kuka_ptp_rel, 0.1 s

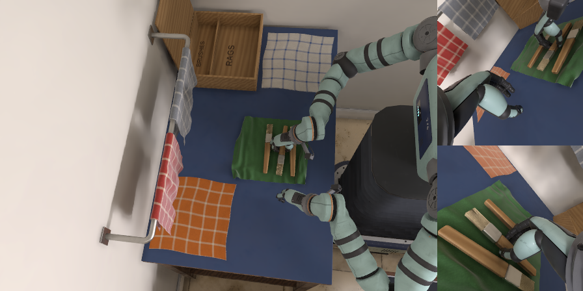R joints 48 18 -55 99 50 -114 109, 468 -6 14, -7 0 -100, 99 -7 -7, 17, tips 13 25 104, 18 54 105, 4 54 105. L joints 22 54 -28 131 56 -83 61, 432 197 82, 8 -4 -100, -94 34 -9, 30, tips 13 -18 104, 18 -61 105, 3 -61 105. Torso joints 235. Base. Camera 506 538 1364, 13 -37 -92, -99 -12 -9

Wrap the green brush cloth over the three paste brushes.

R: PTP_REL {A1 0.01, A2 0.00, A3 0.15, A4 0.17, A5 0.19, A6 -0.31, A7 0.06}
R: GRIP(1.7)
L: GRIP(30.2)
